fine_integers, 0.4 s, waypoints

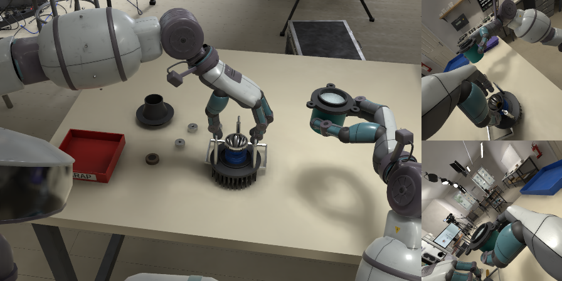R 684 -424 185, 56 80 -20, 82 -58 0, 58, tips 26 18 153, 29 96 154, 6 96 154. L 700 -238 114, 0 0 -100, 1 100 0, 58, tips 21 -18 153, 30 -98 155, 6 -96 154. Base. Camera -39 -234 746, 75 5 -66, 7 -100 0
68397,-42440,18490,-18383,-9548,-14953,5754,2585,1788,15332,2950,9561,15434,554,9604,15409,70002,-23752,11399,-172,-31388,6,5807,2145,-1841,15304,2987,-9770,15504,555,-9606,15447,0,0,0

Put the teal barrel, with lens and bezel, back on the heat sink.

68402,-42198,18468,-18375,-9563,-14934,4258,2849,5999,14227,2932,7029,14926,655,8080,15012,70097,-23084,17431,1293,-31362,19,5882,2151,-1860,15303,2987,-9670,15404,556,-9754,15434,0,18,-1
